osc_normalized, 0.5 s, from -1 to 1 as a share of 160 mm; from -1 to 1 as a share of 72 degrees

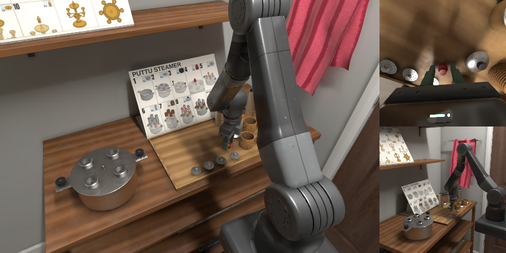R 493 -74 28, 1 0 -100, 60 -80 0, 39. Base. Camera -124 322 703, 73 -27 -63, -35 -94 -1

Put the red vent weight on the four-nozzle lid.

[0.004, 0.006, 0.064, 0.000, 0.000, 0.000, 0.82, 0.000, 0.000, 0.000]
